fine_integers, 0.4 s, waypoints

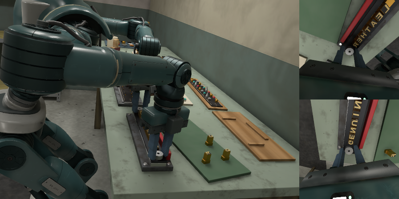R 231 -415 845, -1 0 -100, 98 21 -1, 30. L 279 -151 844, -1 0 -100, -98 -21 1, 30. Base. Camera -49 -905 1201, 40 84 -36, 92 -38 14
23090,-41455,84501,-19650,-24406,65,2966,27884,-15102,84433,24408,-19729,-91,3046,0,0,0

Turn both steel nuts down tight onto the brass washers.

23071,-41474,84505,-20550,-23674,83,1266,27871,-15123,84493,23621,-20687,-135,1229,-14,0,-1
